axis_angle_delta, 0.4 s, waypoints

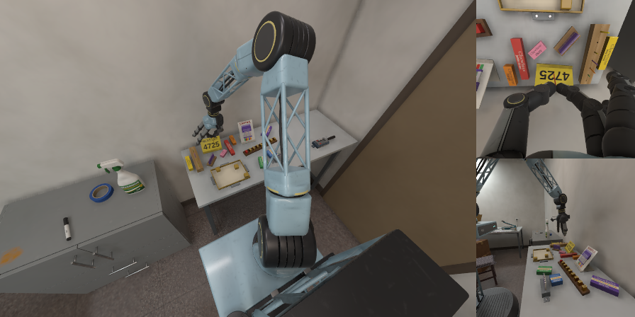R 771 -38 178, 18 7 -98, 7 99 8, 0, tips 0 -11 175, 30 101 174, 0 10 177, -30 108 170. Camera 9 169 888, 57 -29 -77, -45 -89 0

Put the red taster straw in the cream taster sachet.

position: -5.3 -7.9 1.0; rotation: -0.01 0.01 -1.00 17.4; thumb: 0.0 0.7 -0.3; index: 0.0 -0.5 0.2; middle: 0.0 -1.0 -0.5; ring: 0.0 -0.4 0.2
